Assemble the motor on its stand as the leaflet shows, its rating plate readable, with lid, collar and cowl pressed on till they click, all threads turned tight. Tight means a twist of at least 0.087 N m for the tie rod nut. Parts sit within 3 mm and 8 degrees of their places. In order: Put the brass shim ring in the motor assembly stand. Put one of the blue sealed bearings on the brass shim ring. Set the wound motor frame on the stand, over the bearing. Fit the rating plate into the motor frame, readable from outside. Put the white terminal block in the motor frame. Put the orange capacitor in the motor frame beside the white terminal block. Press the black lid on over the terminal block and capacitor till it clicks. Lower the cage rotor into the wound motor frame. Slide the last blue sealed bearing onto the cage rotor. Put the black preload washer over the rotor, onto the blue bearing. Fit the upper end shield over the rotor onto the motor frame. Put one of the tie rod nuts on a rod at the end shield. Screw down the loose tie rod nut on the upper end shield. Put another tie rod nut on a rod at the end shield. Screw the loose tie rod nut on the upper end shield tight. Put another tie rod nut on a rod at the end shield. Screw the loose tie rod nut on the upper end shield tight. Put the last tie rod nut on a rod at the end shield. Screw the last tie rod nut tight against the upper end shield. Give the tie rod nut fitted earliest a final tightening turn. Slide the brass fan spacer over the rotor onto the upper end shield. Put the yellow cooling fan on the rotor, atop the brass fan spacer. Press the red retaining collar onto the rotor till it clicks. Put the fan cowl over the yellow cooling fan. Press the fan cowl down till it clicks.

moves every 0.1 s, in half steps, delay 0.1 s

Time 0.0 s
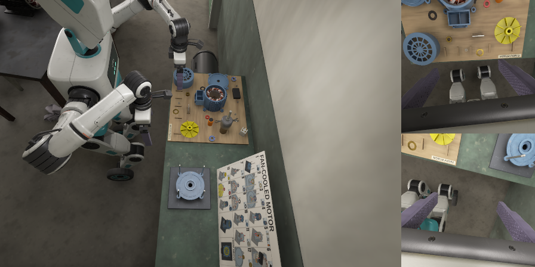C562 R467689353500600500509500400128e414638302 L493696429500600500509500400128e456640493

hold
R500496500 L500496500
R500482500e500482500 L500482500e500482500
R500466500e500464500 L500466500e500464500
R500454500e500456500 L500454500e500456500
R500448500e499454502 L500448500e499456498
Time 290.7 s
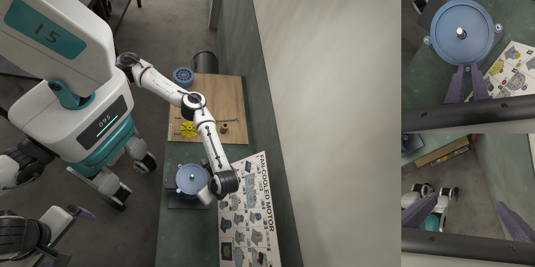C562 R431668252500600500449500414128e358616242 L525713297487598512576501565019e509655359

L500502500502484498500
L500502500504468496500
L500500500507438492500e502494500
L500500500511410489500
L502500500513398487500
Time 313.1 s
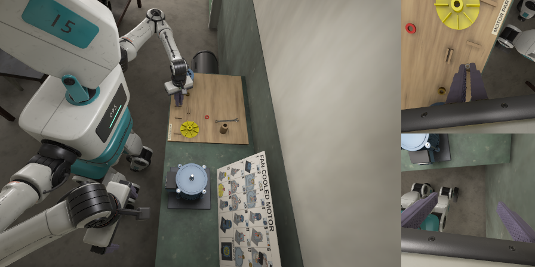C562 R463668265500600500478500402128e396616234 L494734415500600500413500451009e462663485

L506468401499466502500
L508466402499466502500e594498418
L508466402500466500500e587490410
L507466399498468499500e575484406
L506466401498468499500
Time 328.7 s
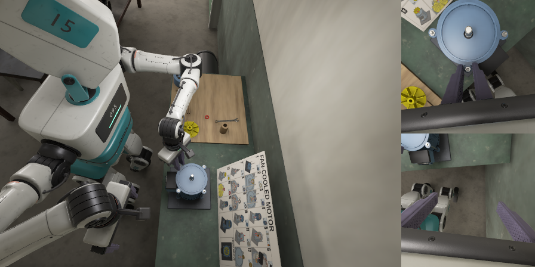C562 R463668265500600500478500402128e396616234 L500712322513598488450496413019e506653404

L500500500486396514500
L502500501487396512500
L500500500488398513488
L500500500489416511500
L500500500493440508500e500496504
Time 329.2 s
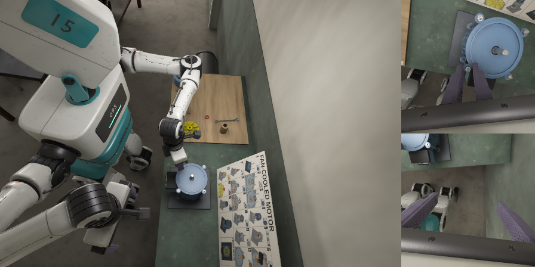C562 R463668265500600500478500402128e396616234 L500712322512599488545484412019e506654404

L500500500496468505500
hold
hold
hold
hold
L498500499502520496500
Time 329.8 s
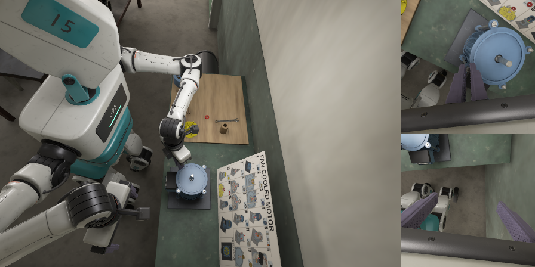C562 R463668265500600500478500402128e396616234 L500712323512599488562484423009e506653404

L498500499505544493500
L500500500508574490500
L500500500512600487500
L500500500513610488500
L500500500514612486500e499494497
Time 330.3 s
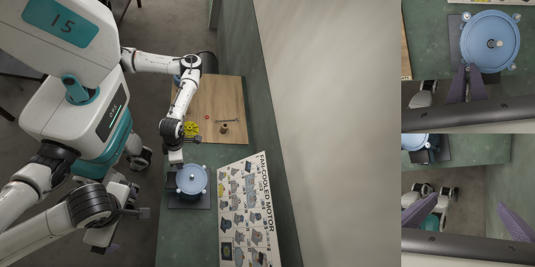C562 R463668265500600500478500402128e396616234 L500712323512598488502488401009e506653404

L500500500512612486500
L500500500512614486500
L500500500514614486500e499494497
L500502500515612485500
L500502500515612485500
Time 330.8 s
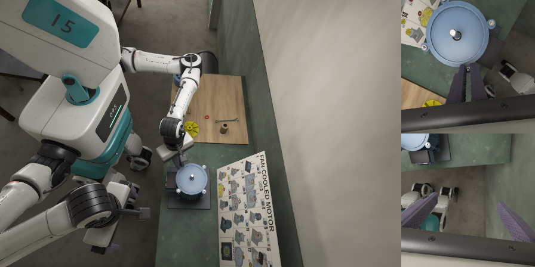C562 R463668265500600500478500402128e396616234 L500712322512599487412504452009e506653404

L500500500515614485500
L500500500515614485500e499494497
L500500500514612486500
L500500500514612486500
L500500500513614484500e499492502
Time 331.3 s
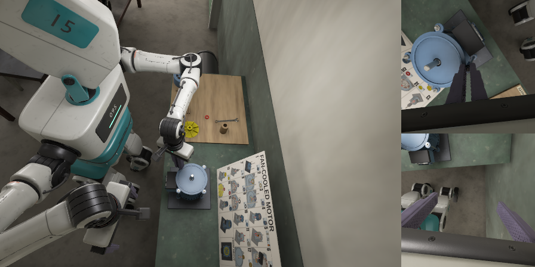C562 R463668265500600500478500402128e396616234 L500712322511599488418516556009e506652404

L500500500513614484500
L500500500515612485500
L501500498514612486500
L501500498514614486500
L501500498512614486500e499494502
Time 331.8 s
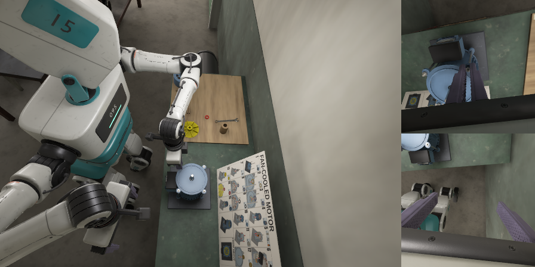C562 R463668265500600500478500402128e396616234 L500713323512599488514510599009e506651404

L501500498512612486500
L501500498512612486500
L501500498512610486510
L501500498511588489500
L501500498507560492500
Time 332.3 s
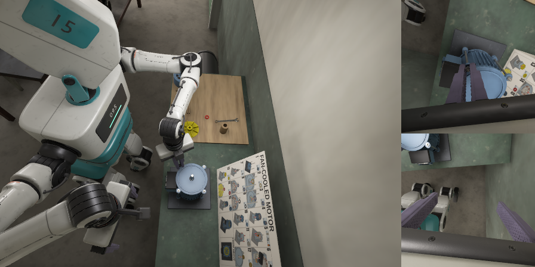C562 R463668265500600500478500402128e396616234 L500713323512599488593493537009e506651404

L501500498504530495500e500494504
L500500500500506500500
L500500500497486501500
L500502500497468503500
L500500500493438508500
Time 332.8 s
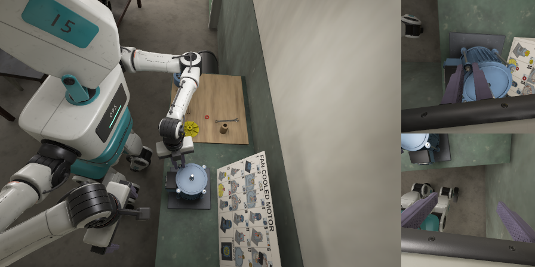C562 R463668265500600500478500402128e396616234 L500713322512598488597491522019e506651404

L500500500488410513500
L499500502488398513500e500500500
L500500500488396513500
L500500500487396512500e500496504
L500500500487394512500
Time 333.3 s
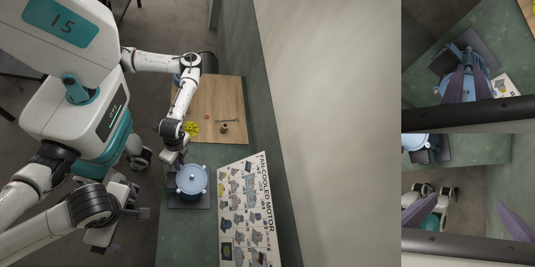C562 R463668265500600500478500402128e396616234 L500713322512599488542506591019e506651404

L500500500486394514500
L500500500486396514500
L500500500488396513500e500498500
L500500500488396513500
L500500500488396514500
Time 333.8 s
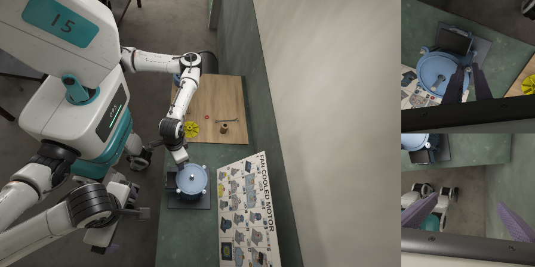C562 R463668265500600500478500402128e396616234 L500713322512598488445517582019e506651404

L500500500486396514500
L500500500487396512500e500500500
L500500500488396513500
L500500500488396514500
L500500500486396514500e500502500
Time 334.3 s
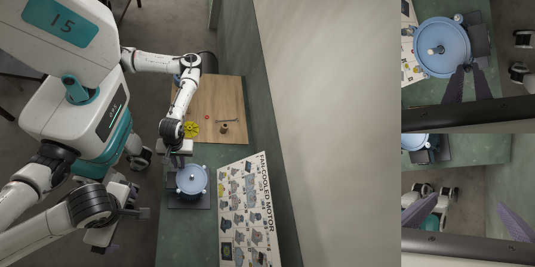C562 R463668265500600500478500402128e396616234 L500713322512598488401512495019e506652404

L500500500487396512500
L500500500488396513500
L500500500488396514500e500500500
L500500500486396514500
L500500500486396514500
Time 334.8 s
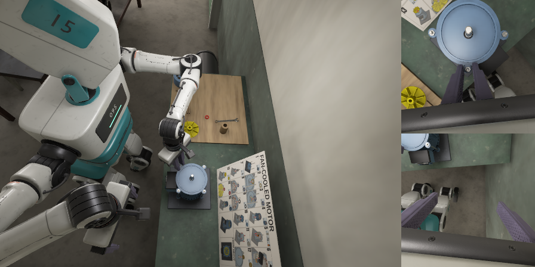C562 R463668265500600500478500402128e396616234 L500713322512599488442497419019e506653404

L500500500488394514500
L500500500488394513500e500498500
L500500500488400513488
L500500500489418511500
L500500500493440508500
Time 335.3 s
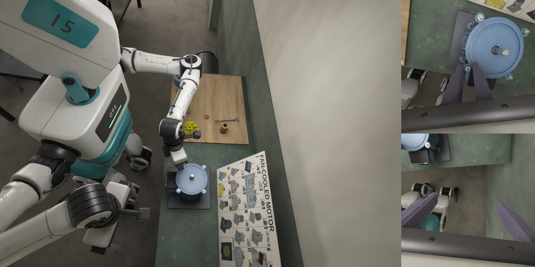C562 R463668265500600500478500402128e396616234 L500713322512599488537484409019e506653404

L500500500497468503500
hold
hold
hold
hold
